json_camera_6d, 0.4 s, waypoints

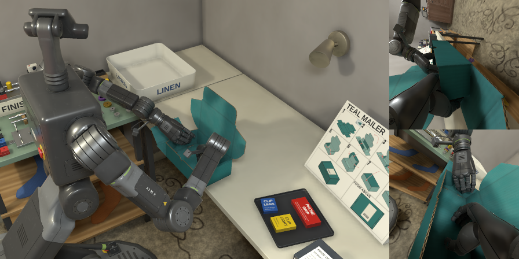R 36 146 1676, 2 78 63, -30 -60 75, 42, tips 16 18 124, 21 75 125, 5 76 125, -12 77 121, -27 79 109. L -38 46 1786, 62 33 71, -50 -54 68, 0, tips 13 -36 125, 20 -50 124, 3 -53 127, -12 -55 122, -28 -77 109. Base. Camera 1894, -2 -80 -60
{"right": {"position": [0.036, 0.146, 1.676], "rotation": [-0.955, 0.198, -0.221, -0.296, -0.596, 0.747], "gripper": 0.042, "thumb": [0.016, 0.018, 0.124], "index": [0.021, 0.075, 0.125], "middle": [0.005, 0.076, 0.125], "ring": [-0.012, 0.077, 0.121], "little": [-0.027, 0.079, 0.109]}, "left": {"position": [-0.038, 0.046, 1.786], "rotation": [-0.608, 0.777, 0.165, -0.499, -0.535, 0.681], "gripper": 0.000, "thumb": [0.013, -0.036, 0.125], "index": [0.020, -0.050, 0.124], "middle": [0.003, -0.053, 0.127], "ring": [-0.012, -0.055, 0.122], "little": [-0.028, -0.077, 0.109]}, "base": [0.000, 0.000, 0.000]}

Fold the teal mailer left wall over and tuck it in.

{"right": {"position": [0.035, 0.159, 1.683], "rotation": [-0.955, 0.195, -0.224, -0.297, -0.580, 0.758], "gripper": 0.046, "thumb": [0.015, 0.016, 0.125], "index": [0.021, 0.077, 0.125], "middle": [0.004, 0.076, 0.126], "ring": [-0.012, 0.077, 0.121], "little": [-0.027, 0.080, 0.109]}, "left": {"position": [-0.040, 0.015, 1.766], "rotation": [-0.604, 0.781, 0.160, -0.506, -0.531, 0.680], "gripper": 0.008, "thumb": [0.014, -0.032, 0.123], "index": [0.021, -0.058, 0.124], "middle": [0.003, -0.061, 0.126], "ring": [-0.012, -0.062, 0.122], "little": [-0.028, -0.085, 0.109]}, "base": [0.000, 0.000, -0.001]}
